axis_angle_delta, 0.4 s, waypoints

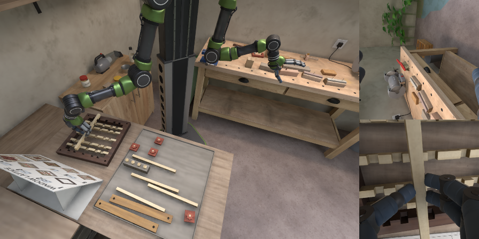R 78 -703 86, 10 12 -99, 62 77 16, 7, tips 0 -12 144, 12 13 146, -12 13 146. L 402 520 317, 66 62 -42, -30 -28 -91, 126, tips 0 75 145, 12 -74 147, -12 -74 147. Base. Camera 835 -545 882, -56 35 -75, 49 87 4

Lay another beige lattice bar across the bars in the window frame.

right position: -2.0 -2.1 -2.6; rotation: -0.09 0.15 -0.98 3.5; gripper: 0.0; thumb: 0.0 2.6 -1.4; index: 0.0 -2.5 -1.3; middle: 0.0 -2.4 -1.3
left position: 0.0 0.1 0.0; rotation: -0.53 0.42 0.73 0.1; index: 0.0 0.0 0.0; middle: 0.0 0.0 0.0
base: 0.0 0.0 0.0
